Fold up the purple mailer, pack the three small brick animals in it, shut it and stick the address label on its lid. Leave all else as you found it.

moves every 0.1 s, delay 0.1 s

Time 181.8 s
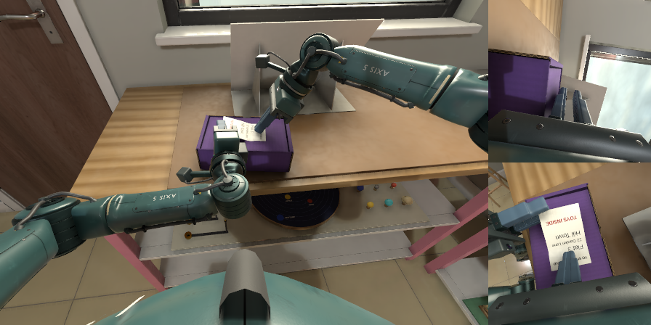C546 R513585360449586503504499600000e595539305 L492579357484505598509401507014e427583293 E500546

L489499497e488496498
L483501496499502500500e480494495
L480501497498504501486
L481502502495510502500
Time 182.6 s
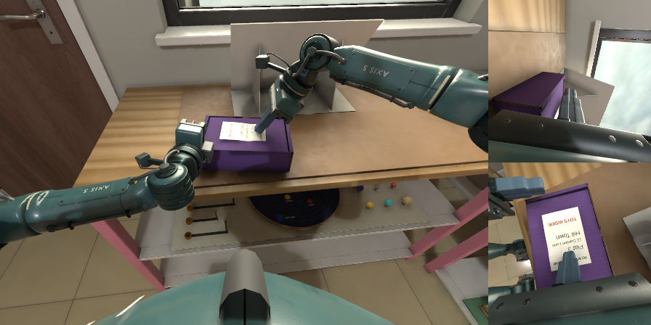C546 R513585360449586503504499600000e595539305 L480580358511519598518403517000e404574286 E500546

L490504508487526505500
L490503507487525505500e471456486
L491503506488523504500e481457492
L492502505490519502500e489462496
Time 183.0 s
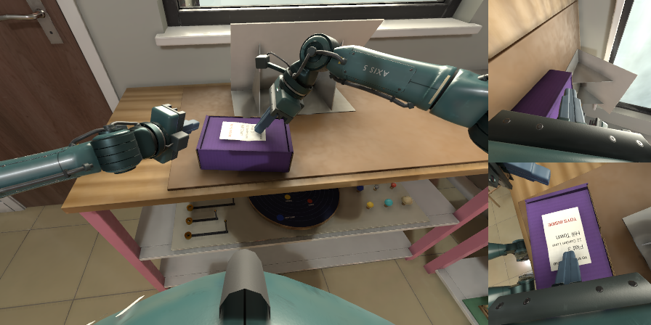C546 R513585360449586503504499600000e595539305 L476581361544538582533409525000e389556279 E500546

L494502504493514501500e495467500
L496503503494511502500
L497504502494509502500
L497504501494510501500
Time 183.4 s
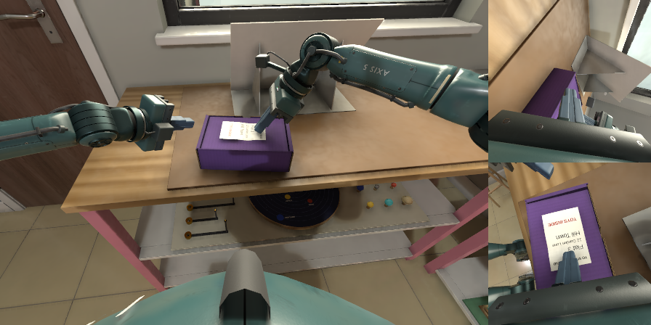C546 R513585360449586503504499600000e595539305 L473581363557547567541413526000e385541278 E500546

L496510502495508501500e506474507
L496524503497505501500e506490507
Re500500501 L501534502e505508508
L507528501499501500500e505516508
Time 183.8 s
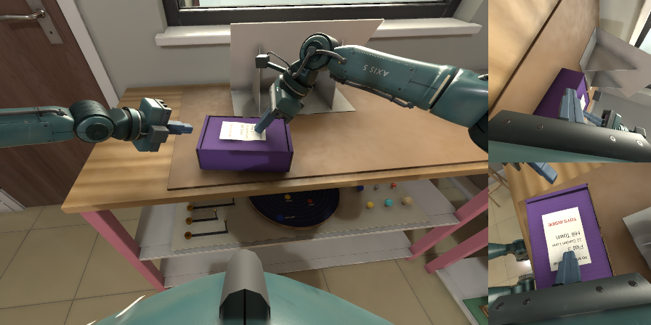C546 R513584360449586503505499600000e595538305 L471588364563551559545415527000e387531281 E500546

R499510499 L511516500
R494510500499500499500 L511509500
R487510500 L508504501
R479510500 L504502501
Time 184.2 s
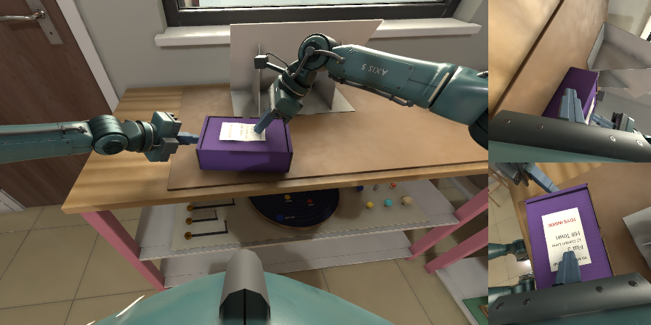C546 R512585360450586503505499600000e594538305 L476595363563551558545415527000e389539284 E500546

R474509500
R472509500
R471509500
R470509499
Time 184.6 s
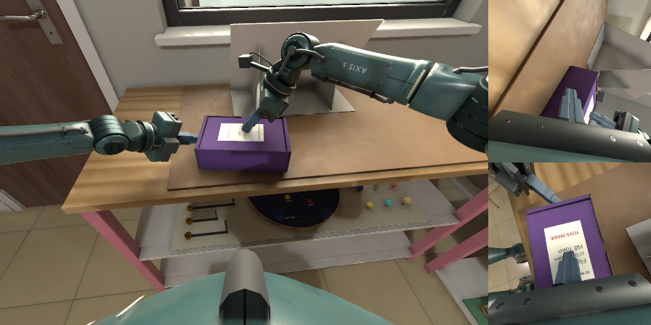C546 R505585361451587503505499600000e587538308 L475595364563551558545415527000e389540284 E500546

R472508499
R471508499
R474508499
R478508499
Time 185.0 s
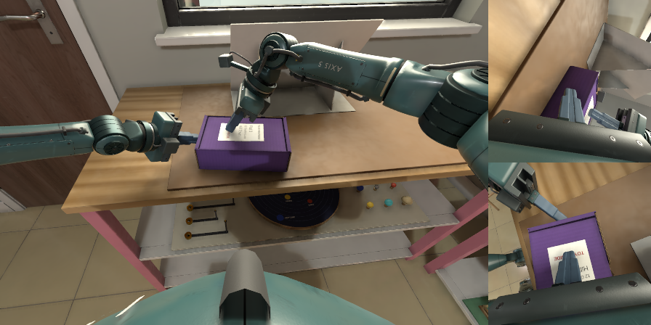C546 R494585361451587503505499600000e579537310 L475595364563551558545415527000e389540284 E500546

R484508499
R490508498
hold
hold
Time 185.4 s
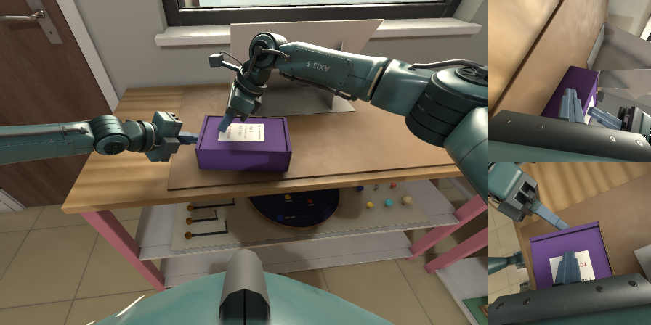C546 R489585361450587503505499600000e574537311 L476595364563551558545415527000e389540284 E500546

hold
R499498499
R503489498499500500540
R512476497499500501540
R522470494500500501540
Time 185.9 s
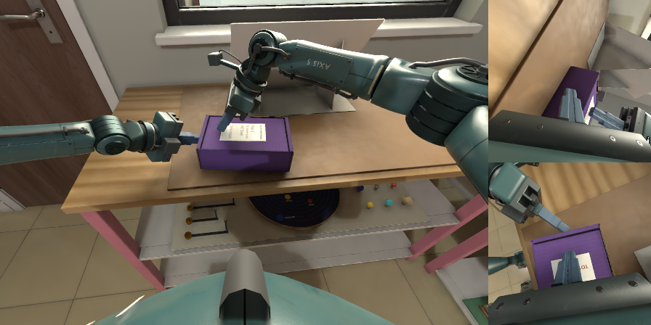C546 R490583360451587502505500600004e575536310 L476595363564551558544415527000e390540283 E500546

R530476490500500500537
R536483488
R539485487
R540486486
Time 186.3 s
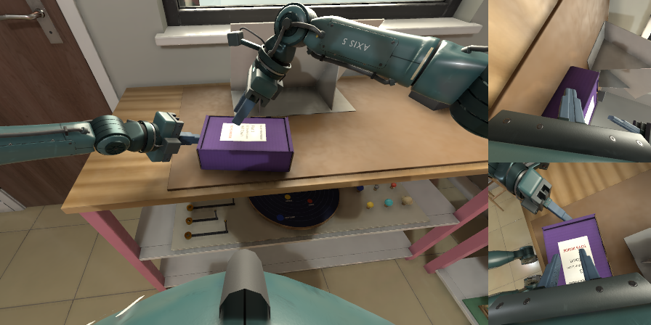C546 R502573357450587503505500600040e588532307 L476595363564551558545415527000e390540284 E500546

R540486486
R538486486
R531489489
R522493492
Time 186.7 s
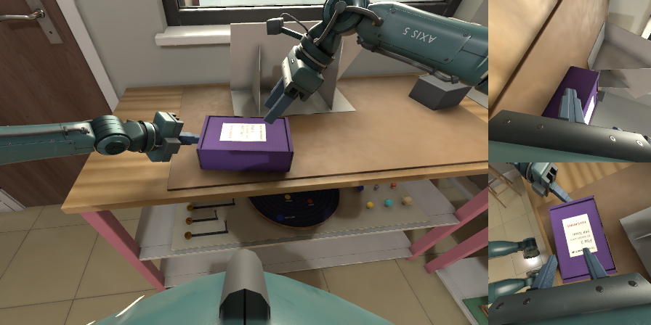C546 R520566351450587503505500600050e603530300 L476595363564551558545415527000e390540284 E500546

R511496496
hold
hold
hold
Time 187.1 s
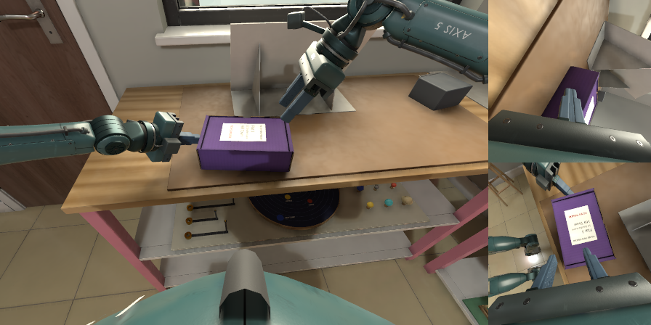C546 R526564349450587502505500600050e608530297 L476595363563551558545415527000e390540284 E500546

hold
R496505504500500500460
R491511508500500500460
R486517513500500500460e486502509
R483520516500500500464e481505512
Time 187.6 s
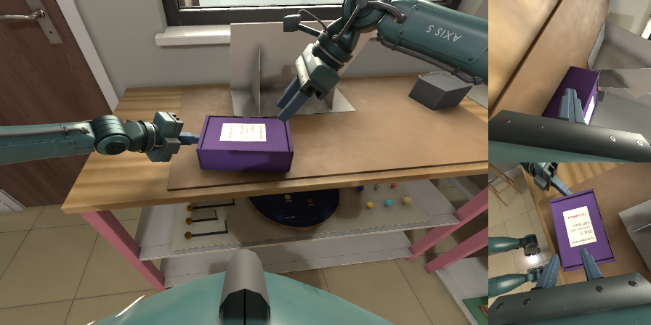C546 R524566350450587502505500600036e606531298 L476595363563551558545415527000e390540284 E500546

R482521516e479509513
R483522515e481511511
R487521512e485509508
R491520508
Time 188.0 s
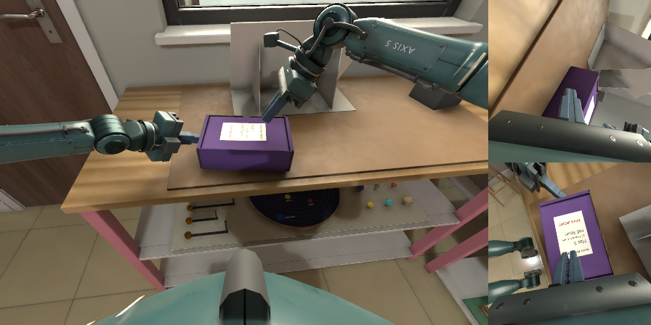C546 R516575357450587502505500600000e597534303 L476595363563551558545415527000e390540283 E500546

R495520504
R497519501
R499515500
R499510500
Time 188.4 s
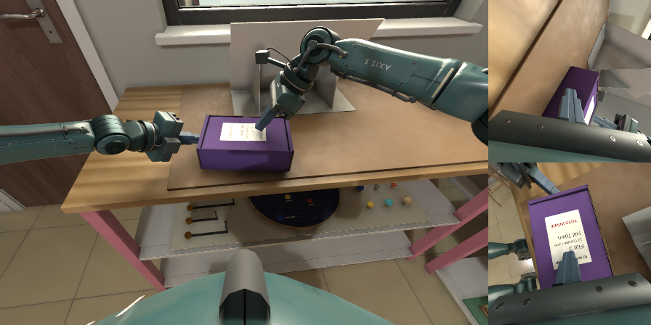C546 R513583359450587502505500600000e594537305 L476595363563551558545415527000e390539284 E500546

R500508500
hold
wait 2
R498508500
R495508500
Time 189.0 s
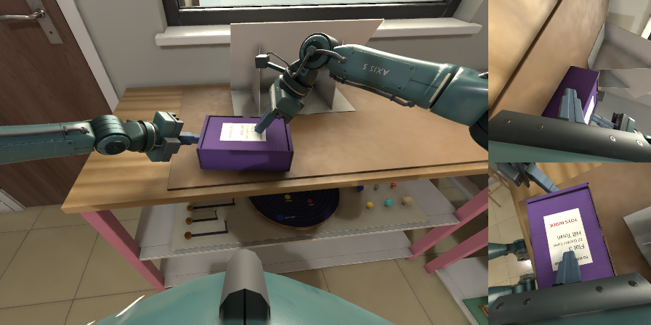C546 R513585360449586503505500600000e594538305 L476595363563551558545415527000e390540284 E500546

R492508501
R489508500
R488508500
R487508500
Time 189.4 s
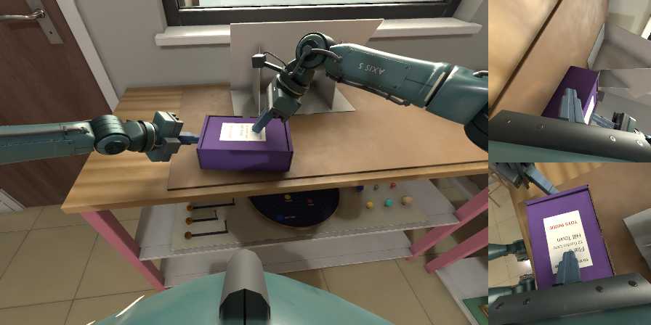C546 R511585360450587503505500600000e593538306 L476595363563551558545415527000e389540284 E500546

R486508499
R487508499
R489508499
R491506499 L500501500
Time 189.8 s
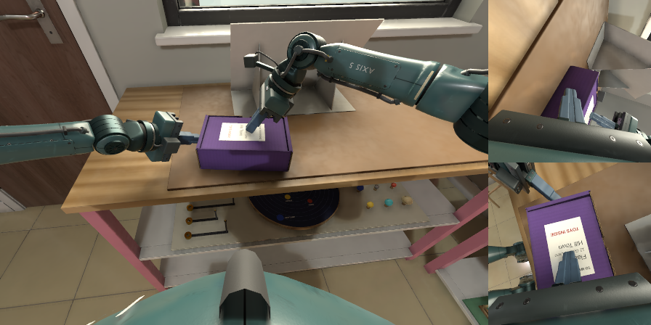C546 R507585360450587503505500600000e590538307 L476594363563551558545415527000e389540284 E500546

R495498499 L494497496
R501487498500500501540 L487491492499500502540
R513474495500500501540 L483482489495500506540
R525469491500500500540 L483476486490500510540e495466490
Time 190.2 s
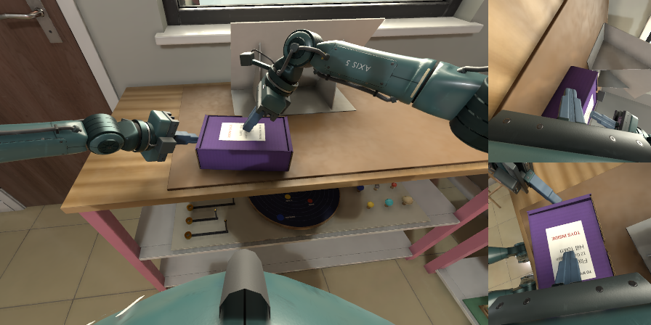C546 R506583359450587502505500600000e589537307 L473593361563552558545415527002e388537281 E500546

R533473488500500500540 L484473485488501513539e497469491
R538478484500500500533 L484473486488501513500
R540481483 L488478488490501511500
R539482484 L491485492492500508500
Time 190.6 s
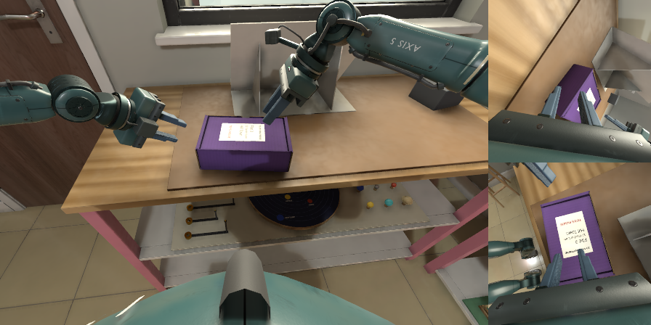C546 R517572356450587503505500600031e601532301 L467583357554568549557427538034e386525277 E500546

R531485486 L495492496
R522490490 L499497499499500502500
R511495495
L500501501500500500500
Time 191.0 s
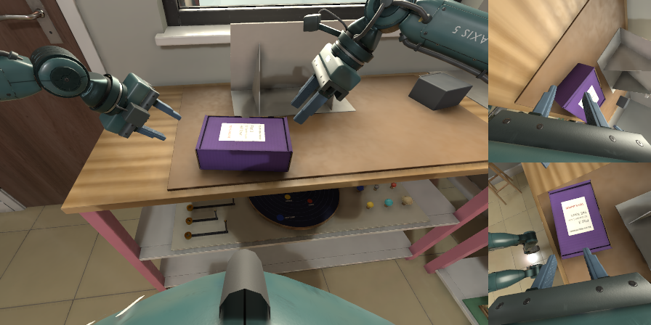C546 R533565349450587503505499600050e612531294 L463577354547578543564437544050e386522276 E500546

R500500500
hold
hold
hold
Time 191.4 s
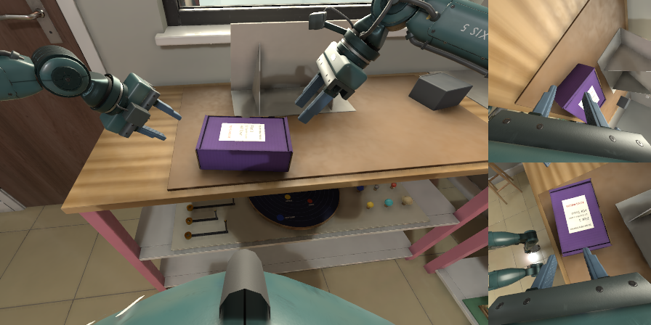C546 R534564348450587503505500600050e613530293 L463578354546578543564437544050e386522277 E500546

hold
hold
hold
hold
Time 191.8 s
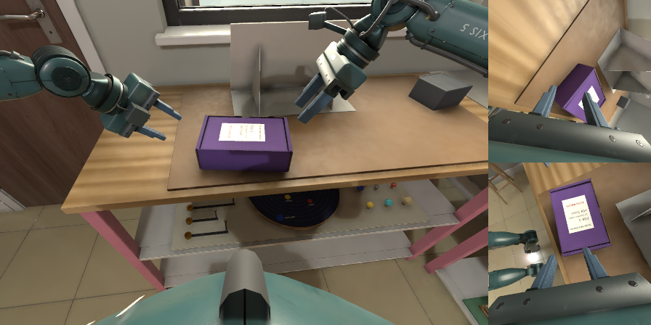C546 R534564348450587503505500600050e613530293 L463577354547578543564437544050e386522277 E500546

hold
hold
hold
hold
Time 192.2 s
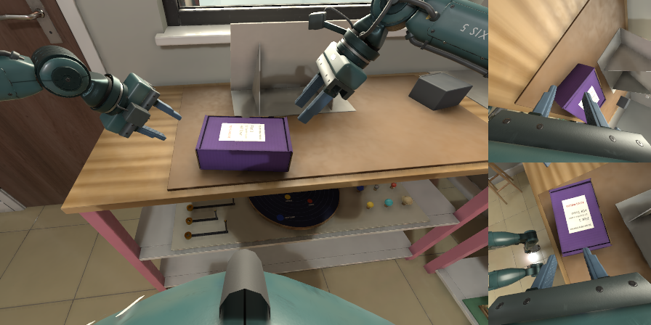C546 R534564348450587503505500600050e613530293 L463578354547578543564437544050e386522277 E500546

done
